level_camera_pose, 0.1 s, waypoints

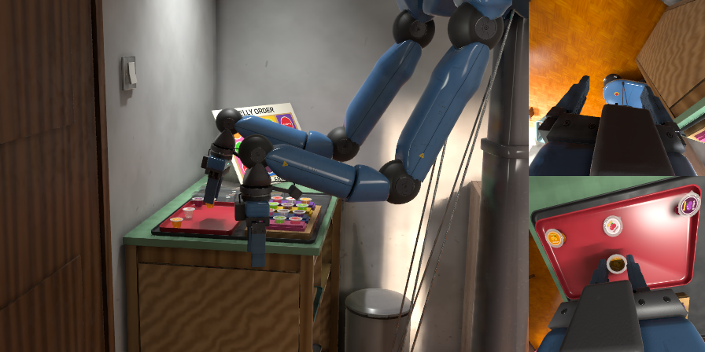R -148 451 1974, -24 97 4, 18 0 98, 35. L -16 466 1494, 0 100 0, -10 0 99, 94. Base. Camera 524, 0 19 98, 100 -1 0
R463613744476597504518500598035 L496617624500600500490500599094 B500500500

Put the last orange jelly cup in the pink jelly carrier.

R467610740476597504518500598000
